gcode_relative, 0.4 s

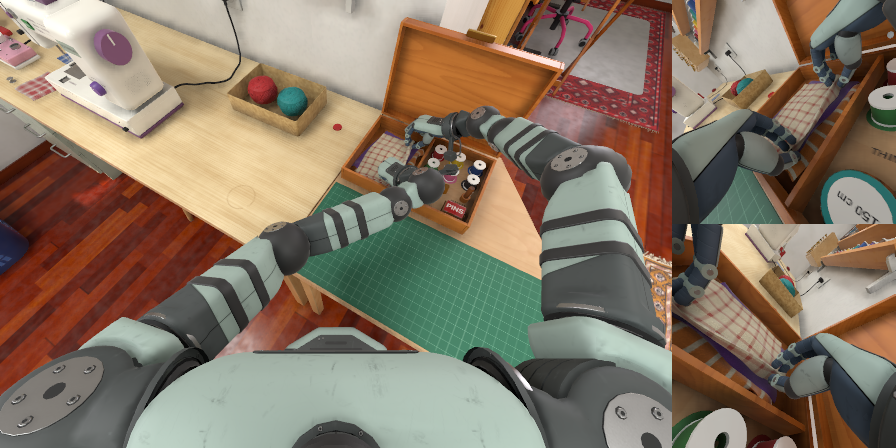R 683 -220 785, 15 19 -97, 64 73 24, 7, tips 13 31 104, 20 50 105, 6 51 105, -9 34 52. L 561 -155 783, 28 -15 -95, -79 -60 -13, 8, tips 13 -30 104, 20 -50 105, 5 -51 105, -8 -34 52. Base. Head 0 62. Camera 120 -3 1366, 46 0 -89, 0 -100 0

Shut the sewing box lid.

T1 G91 G1 X0.0 Y0.0 Z0.0 A0.0 B0.0 C0.0 S22.6
T1 M100 (thumb) 0.1 -1.7 -0.2
T1 M100 (middle) 0.0 1.5 -0.2
T1 M100 (ring) 0.0 0.2 1.2
T2 G91 G1 X0.0 Y0.0 Z0.0 A0.0 B0.0 C0.0 S22.0
T2 M100 (middle) 0.0 -1.1 0.7
T2 M100 (ring) 0.0 -0.2 1.9
